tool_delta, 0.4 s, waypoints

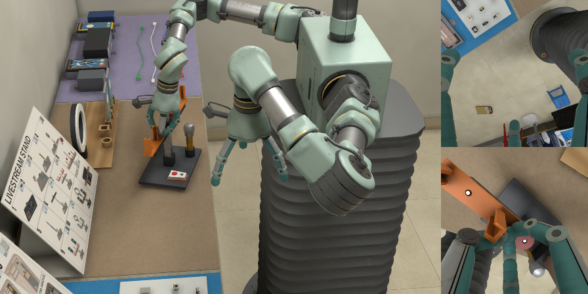R -185 980 1434, -18 98 -1, 0 1 100, 0, tips 0 -5 140, 10 -2 141, -8 -4 140. L 50 771 999, 0 100 0, -8 0 100, 142, tips 0 82 147, 71 -41 147, -71 -41 147. Base. Camera 1959, -1 59 81, 100 1 0

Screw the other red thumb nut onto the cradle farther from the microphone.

R496506500500500505515t500513493i475493484m523494485 L499502499 B500500500
